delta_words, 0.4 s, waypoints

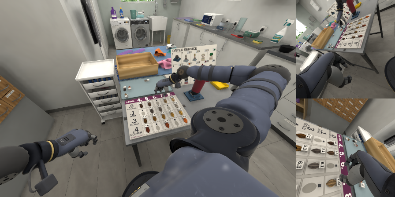R 87 486 507, -4 100 0, -96 -4 28, 19, tips 15 23 124, 15 71 125, 7 43 74, -10 40 66, -22 39 60. L -243 438 137, 2 100 5, -48 5 -87, 18, tips 15 -23 124, 15 -70 125, 6 -44 75, -10 -40 66, -22 -39 59. Base. Head -43 46. Camera 549, 0 72 69, 100 0 0

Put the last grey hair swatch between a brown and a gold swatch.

R left 40 away 113 cw 29 tipright 1t500499500i500500500m500500500r500500500l500500500 L down 1 close 1t500499500i500500500m500501500r500500499l501500501 B500500500
